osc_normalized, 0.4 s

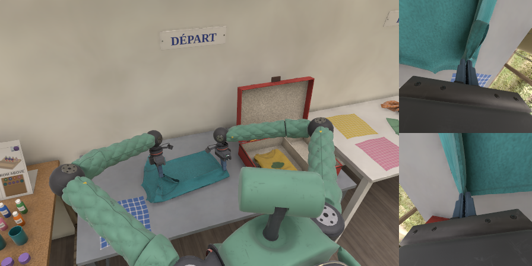R 713 -237 56, -30 0 -96, 96 2 -30, 3. L 757 126 111, -33 0 -94, -94 -2 33, 3. Base. Camera -237 365 1192, 71 -33 -62, -41 -91 1

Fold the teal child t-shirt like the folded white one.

[0.091, -0.001, -0.076, 0.002, 0.113, -0.001, 1.00, 0.225, 0.006, -0.215, -0.003, 0.123, -0.001, 0.96, 0.000, 0.000, 0.000]
